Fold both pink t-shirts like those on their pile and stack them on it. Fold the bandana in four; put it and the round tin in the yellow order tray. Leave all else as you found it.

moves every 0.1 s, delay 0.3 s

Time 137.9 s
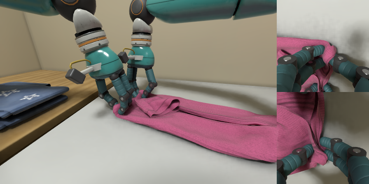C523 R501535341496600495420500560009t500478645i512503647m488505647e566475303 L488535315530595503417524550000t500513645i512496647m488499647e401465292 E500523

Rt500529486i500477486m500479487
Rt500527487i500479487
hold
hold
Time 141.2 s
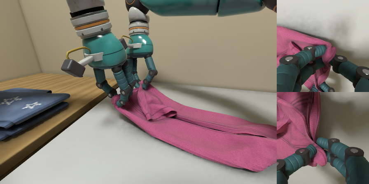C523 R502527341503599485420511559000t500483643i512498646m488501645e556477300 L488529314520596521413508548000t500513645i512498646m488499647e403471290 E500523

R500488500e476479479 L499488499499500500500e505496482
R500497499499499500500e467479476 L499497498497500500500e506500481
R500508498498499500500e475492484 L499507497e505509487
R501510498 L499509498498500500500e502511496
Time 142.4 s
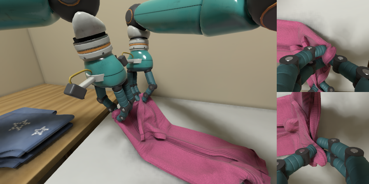C523 R502537339503598483419513558000t500483644i512498646m488501645e540482286 L488538312520596519413509548000t500513645i512498646m488499647e407488278 E500523

R504488498 L506494498503499500500
R507485497500501501500 L508491497503500501500
R508484496500500502500 L508488496501500502500
R510483495501500502500 L509485496501500502500t500474485i500521488m500522487
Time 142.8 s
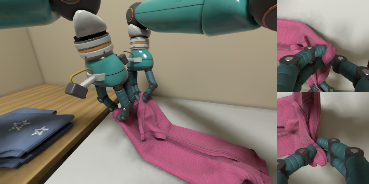C523 R502536338502598482420512558000t500483643i512498646m488501645e541482286 L489537312520596520413509548000t500513645i512498646m488499647e407488278 E500523

R512481495502501502500 L510483495501500502500t500479489i500517491m500518490
R513479494501501503500e528496503 L512481494501501502500t500485493i500512494m500513493
R513477493501501503500e530490503 L512480494501501503500t500487494i500511495m500512494
R515474493502502503500e532486503 L513477493502502504500
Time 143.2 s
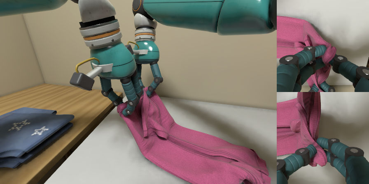C523 R506531336500599483420510559000t500483643i512498646m488501645e549484287 L493532310518596522413505548000t500513645i512498646m488499647e410485280 E500523

R516472492502502503500e534483502 L514475493502502504500
R516469491502503504500e535479500 L514472492502502504500
R516467490501503504500e534477498 L513470492502503504500
R517465490502503504500e533473497 L513468492502503504500
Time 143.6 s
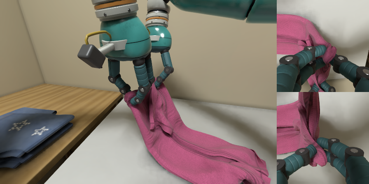C523 R512522334495599486421504561000t500483643i512498646m488501645e562482288 L498523308514596524414500550000t500514645i512498647m488499647e417480283 E500523

R516465490502503505500e533471495 L513468493502503504500
R516463490502504505500e531468492 L512466493503504505500e519470503
R517461489502505505500e529471491 L511464492503505505500e517458501
R516460489502506504500 L511462492503505505500e514450497
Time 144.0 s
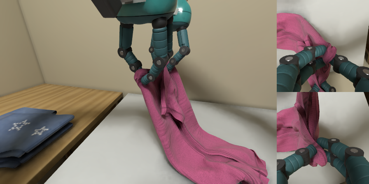C523 R518508330488599490423497564000t500483643i512498646m488501645e576473288 L504509305509596527416493554000t500514645i512498647m488499647e425471287 E500523

R516461489503506504500 L510463493503506504500e513454495
R515460489503506505500 L509462495503507504500e511456491
R514463489503507504500 L507464495503507505500e511462491
R513463490503508504500 L506465495504507504500e510466490
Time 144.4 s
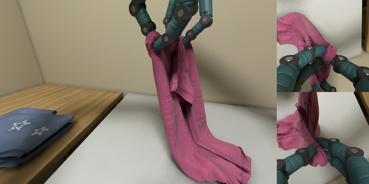C523 R524492326481598495429489570000t500484643i512498646m488501645e588462284 L509494302504595531421484559000t500514645i512498647m488499647e433454287 E500523

R511468491503508504500 L504470496503507504500e506469489
R508469492504508504500 L502470497504508504500e504472488
R507474492503508504500 L501474497504508504500
R506476492503508504500 L499476498504509504500
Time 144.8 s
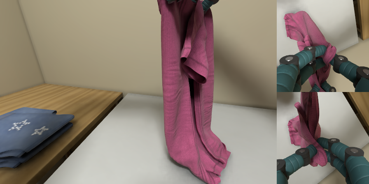C523 R530477322473596503438481576000t500484643i512498646m488501645e597455280 L512478300502594535429476566000t500514645i512498647m488499647e438437283 E500523

R506477492504509503500 L498477500504509504500e499482491
R505477492505510503500 L498477500504510504500e497478488
R505479492505511504500 L498478500505511504500e496482489
R505479491505511504500 L498479500505511504500
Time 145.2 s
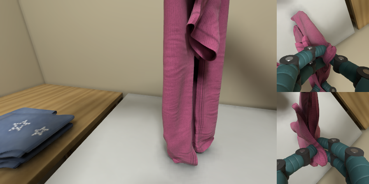C523 R533465319469594512449473582000t500484643i512499646m488501645e602451276 L512467299501592540440468574000t500514645i512498647m488499647e439428279 E500523

R505480491504511503500 L498480501505511503500
R504482492504512502500 L497482502505512503500t500486494
R503483492505512502500 L497483502505512503500
R503485491505512502500 L497484502505512502500
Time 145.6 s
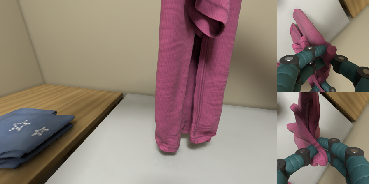C523 R535456315466591524465464586000t500484643i512499646m488501645e607447271 L512458300503589546455460580000t500514645i512498647m488499647e437421275 E500523

R503487490504512502500 L498486502505512502500
R502489491504512502500 L497489503504512502500
R501491492504512501500 L497491503504511501500
R501493493503511500500 L497493503503511501500
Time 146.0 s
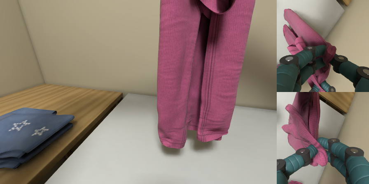C523 R536449312469588537483457589000t500484643i512499646m488501645e610443268 L511451301509585552472452583000t500514645i512498647m488499647e434419273 E500523

R500494493502510500500 L497494503503510500500
R500495493502509500500 L498495503502509500500
R500496494502508500500 L498496503502508500500t500484493i500512494m500513493
R501497495502508500500 L499497502502508500500t500486494i500511495m500512494
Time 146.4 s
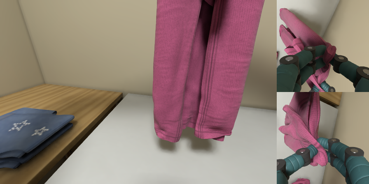C523 R537445308475585546499452588000t500484643i512499646m488501645e611439265 L510447302516583554487448584000t500514645i512498647m488499647e430419273 E500523

R500498495501507500500 L499498502502507500500
R499498495501506500500 L499498502501506500500t500484493i500512494m500514493
R499499496501505500500 L499498502501505500500t500485494i500511494m500513494
R500500497500504500500e500494497 L499499502500504500500t500486494m500512494
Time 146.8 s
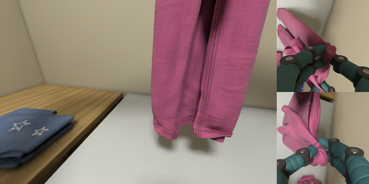C523 R537444306480583552510449586000t500485643i512499646m488501645e610436265 L509446303523581554498445584000t500514645i512498647m488499647e426421273 E500523

R500500498500503500500e502493495 L499500501500503500500
hold
R500499499500501500500
hold
